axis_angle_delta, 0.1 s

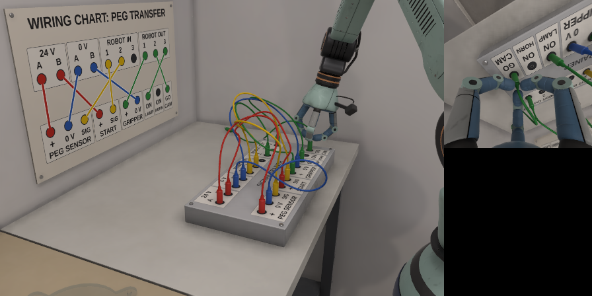R 278 -417 69, 20 10 -97, 85 47 23, 11, tips 0 -14 131, 11 6 131, -11 6 131. Base. Camera 139 612 436, 33 -87 -36, -94 -35 -1

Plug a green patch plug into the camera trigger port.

position: 0.0 0.0 4.7; rotation: 0.42 -0.86 -0.30 0.1; gripper: 1.5; thumb: 0.0 -0.3 0.1; index: 0.3 0.2 0.1; middle: -0.4 0.2 0.1
base: 0.0 0.0 0.0
